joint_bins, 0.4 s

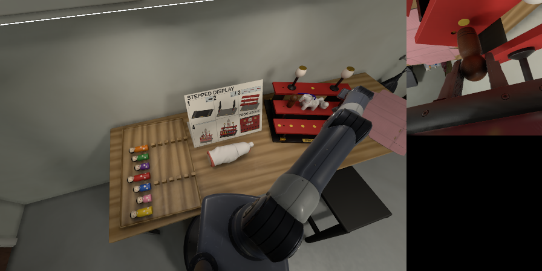R joints 40 86 14 5 30 -7, 730 -540 192, 62 -45 -64, 59 81 0, 34. Torso joints 573. Base. Head 6 57. Camera 11 159 825, 54 6 -84, 10 -99 0

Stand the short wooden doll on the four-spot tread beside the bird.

128 134 114 125 142 131 1 128 128 128 128 128 128
